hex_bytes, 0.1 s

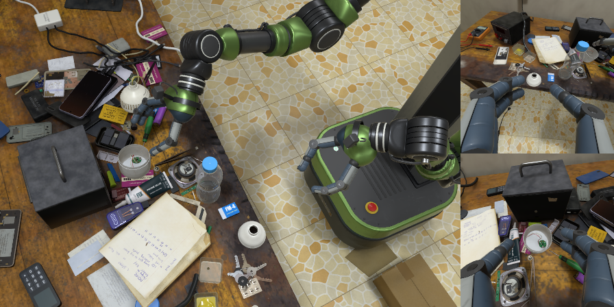R -130 938 542, -68 64 -37, -46 3 89, 75, tips 0 -47 146, 12 45 147, -12 45 147. L 229 873 414, -72 57 -39, -48 0 88, 40, tips 0 29 146, 12 -28 147, -12 -28 147. Camera 1060, 6 88 47, 100 -7 0

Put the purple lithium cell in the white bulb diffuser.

7E28307D87AF78387E63C800800800800800800800800800800800800800800800AEA800800800800800800800800800
